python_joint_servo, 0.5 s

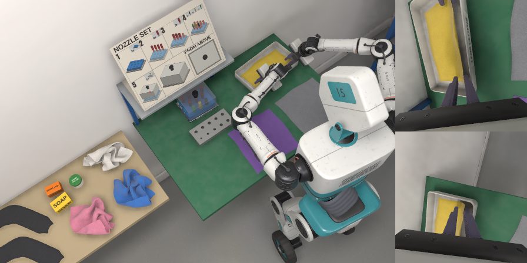R joints 105 28 -122 76 -86 47 -55, 667 -177 34, 44 10 -89, -87 -21 -45, 18. L joints 87 9 -93 74 61 -82 -8, 615 30 33, 45 10 -89, -86 -21 -46, 18. Torso joints 295. Base. Camera -368 666 1763, 45 -13 -88, -43 -90 -9
right.servo_j([1.830, 0.493, -2.133, 1.322, -1.507, 0.813, -0.956])
right.gripper.move(0.018)
left.servo_j([1.520, 0.152, -1.615, 1.298, 1.065, -1.425, -0.140])
left.gripper.move(0.018)
torso.move(0.295)
base.move(0.000, 0.000, 0.000)

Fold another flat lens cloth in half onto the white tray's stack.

right.servo_j([1.904, 0.544, -2.124, 1.414, -1.505, 0.864, -0.932])
left.servo_j([1.564, 0.169, -1.581, 1.373, 1.095, -1.497, -0.113])
